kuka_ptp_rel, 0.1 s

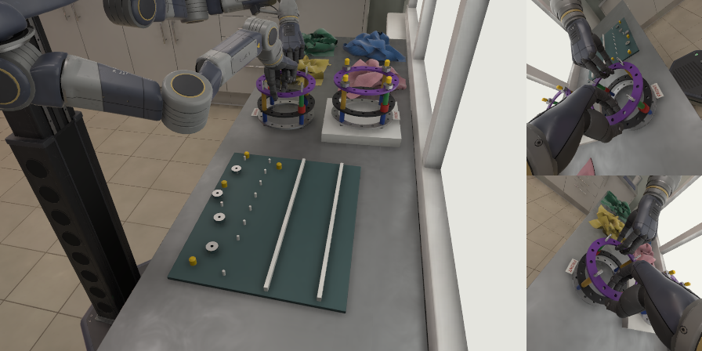R joints -23 75 -72 53 71 -58 -9, 439 295 124, 4 0 -100, 17 99 1, 20, tips 15 29 125, 24 64 126, 7 65 126, -10 43 56, -22 41 51. L joints 79 75 -76 65 108 -94 -90, 433 454 123, 4 0 -100, -25 97 -1, 20, tips 15 -30 124, 24 -64 125, 6 -66 125, -10 -43 56, -22 -41 51. Torso joints 664. Base. Camera 675 -721 641, -22 76 -62, 97 24 -4

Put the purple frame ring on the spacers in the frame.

R: GRIP(30.2)
R: SET_thumb({thumb_x 0.0, thumb_y -3.6, thumb_z -0.1})
R: SET_index({index_x 0.0, index_y 3.9, index_z -0.1})
R: SET_middle({middle_x 0.0, middle_y 3.9, middle_z -0.1})
R: SET_ring({ring_x 0.1, ring_y -1.3, ring_z 2.2})
L: GRIP(32.1)
L: SET_thumb({thumb_x 0.0, thumb_y 5.6, thumb_z -0.1})
L: SET_index({index_x -0.1, index_y -4.9, index_z -0.1})
L: SET_middle({middle_x 0.0, middle_y -4.9, middle_z -0.1})
L: SET_ring({ring_x 0.1, ring_y 1.3, ring_z 2.2})
L: SET_little({little_x -0.4, little_y 1.0, little_z 1.0})
